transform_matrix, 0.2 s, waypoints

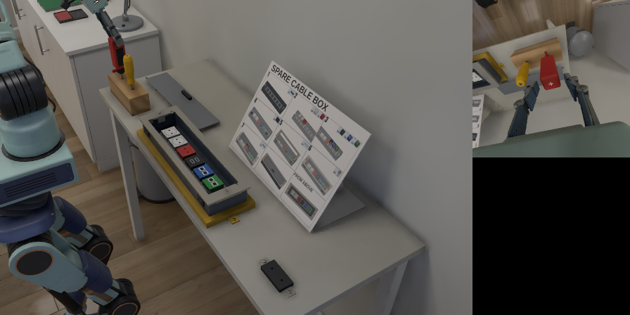R 393 432 234, 34 0 -94, -3 100 -1, 64. Base. Camera -25 -1100 974, 39 67 -64, 87 -50 0
matrix: -0.940 -0.034 0.339 0.393 -0.036 0.999 0.001 0.432 -0.339 -0.011 -0.941 0.234; gripper: 0.064
base: 0.000 0.000 0.000

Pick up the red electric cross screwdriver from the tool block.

matrix: -0.939 -0.042 0.343 0.393 -0.040 0.999 0.012 0.432 -0.343 -0.002 -0.939 0.168
